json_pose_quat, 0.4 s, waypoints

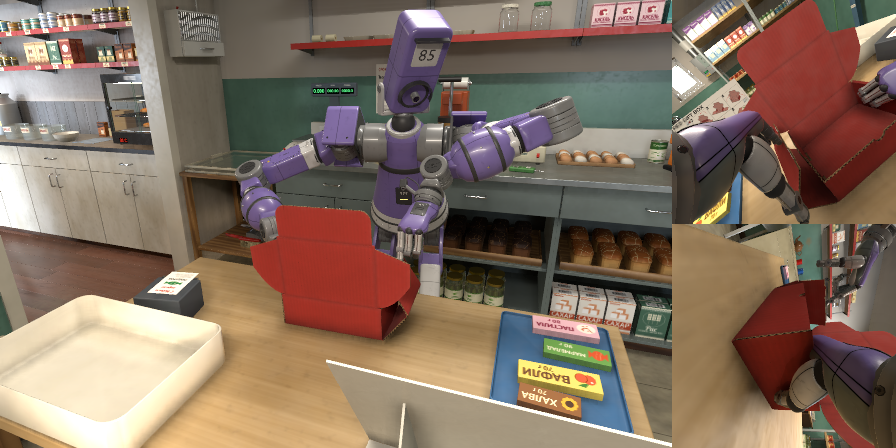R 541 -199 34, 71 2 -70, 15 97 17, 5, tips 14 35 124, 21 55 123, 5 57 126, -12 60 122. L 495 66 147, 13 -5 -99, -96 26 -14, 66, tips 15 11 123, 14 -97 126, 6 -43 74, -10 -40 66. Base. Camera 1428 165 580, -90 -26 -34, -27 96 -3
{"right": {"position": [0.541, -0.199, 0.034], "rotation": [0.384, 0.103, 0.916, 0.052], "gripper": 0.005, "thumb": [0.014, 0.035, 0.124], "index": [0.021, 0.055, 0.123], "middle": [0.005, 0.057, 0.126], "ring": [-0.012, 0.060, 0.122]}, "left": {"position": [0.495, 0.066, 0.147], "rotation": [0.037, -0.607, 0.792, -0.060], "gripper": 0.066, "thumb": [0.015, 0.011, 0.123], "index": [0.014, -0.097, 0.126], "middle": [0.006, -0.043, 0.074], "ring": [-0.010, -0.040, 0.066]}, "base": [0.000, 0.000, 0.000]}

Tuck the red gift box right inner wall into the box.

{"right": {"position": [0.541, -0.199, 0.019], "rotation": [0.401, 0.097, 0.909, 0.055], "gripper": 0.000, "thumb": [0.017, 0.053, 0.118], "index": [0.021, 0.052, 0.123], "middle": [0.005, 0.051, 0.123], "ring": [-0.012, 0.057, 0.121]}, "left": {"position": [0.491, 0.077, 0.162], "rotation": [0.034, -0.558, 0.828, -0.046], "gripper": 0.071, "thumb": [0.015, 0.011, 0.124], "index": [0.015, -0.105, 0.124], "ring": [-0.010, -0.040, 0.065]}}
